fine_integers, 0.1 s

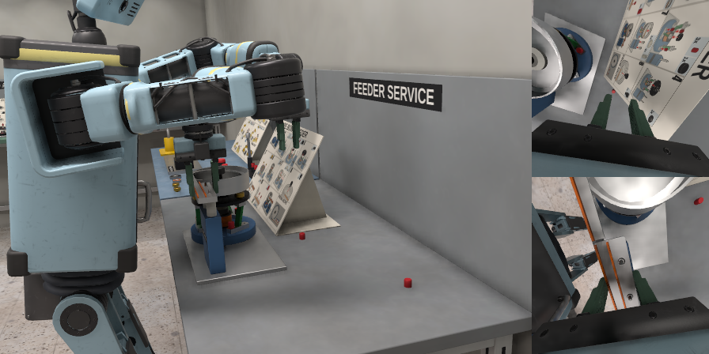R 219 -65 200, -1 0 -100, 100 -1 -1, 43. L 482 116 245, 0 0 -100, 99 15 0, 31. Base. Camera 101 -1165 494, 23 94 -24, 97 -25 -6
21943,-6487,19991,-22283,-22100,66,4281,48208,11552,24515,-20514,-23761,55,3082,0,0,0

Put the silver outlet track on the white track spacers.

21943,-6491,19889,-22260,-22055,77,3280,48253,11555,24481,-20510,-23759,63,3082,0,-2,0
